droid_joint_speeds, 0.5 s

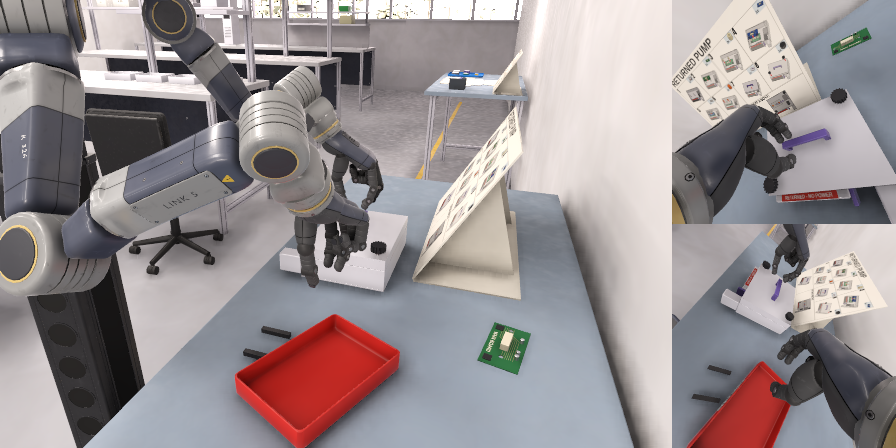R joints 62 36 -50 94 64 -97 -57, 450 -264 136, 0 0 -100, 45 89 0, 37, tips 15 21 124, 24 72 125, 6 73 125, -10 40 66, -21 39 59. L joints 21 37 -69 101 6 -89 51, 483 32 121, -1 0 -100, -100 2 1, 25, tips 15 -27 124, 24 -66 125, 6 -67 125, -10 -40 66, -22 -39 60. Torso joints 680. Base. Camera 501 -794 447, -6 91 -42, 100 7 1

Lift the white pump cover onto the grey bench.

[0.01, -0.63, -0.04, 0.67, -1.37, 0.30, 1.54, 0.62, 0.000, 0.000, 0.000, 0.000, 0.000, 0.000, 0.000, 0.000, 0.000, 0.000, 0.000, 0.000, 0.000, 0.000, 0.000, -0.01, 0.09, 0.00, -0.09, 0.26, 0.24, -0.37, 0.74, 0.000, 0.000, 0.000, 0.000, 0.000, 0.000, 0.000, 0.000, 0.000, 0.000, 0.000, 0.000, 0.000, 0.000, 0.000, 0.000, 0.000, 0.000, 0.000]
